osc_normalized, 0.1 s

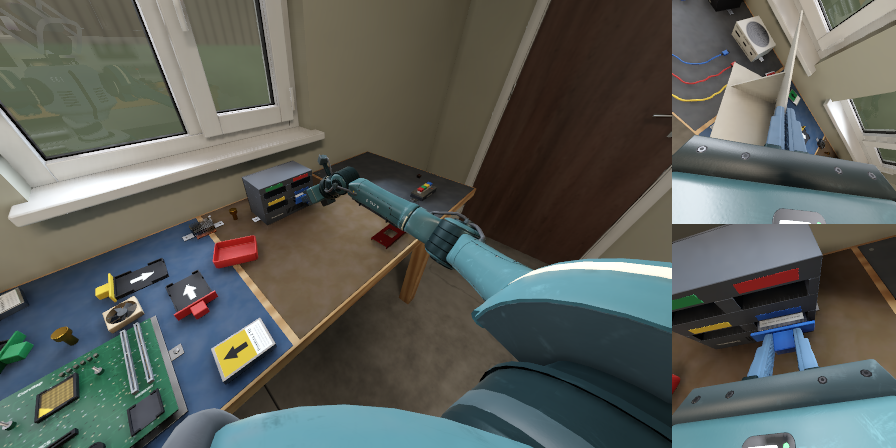R 731 -266 63, 77 23 -59, 29 -96 0, 27. L 245 545 437, 71 27 -65, 66 -56 50, 2. Base. Head -28 38. Camera 106 -40 463, 70 -37 -62, -47 -88 0

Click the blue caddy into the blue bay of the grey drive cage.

[0.032, 0.006, -0.002, 0.005, -0.009, -0.006, 0.98, 0.000, 0.000, 0.000, 0.000, 0.000, 0.000, 0.99, 0.000, 0.000, 0.000, 0.000, 0.000]
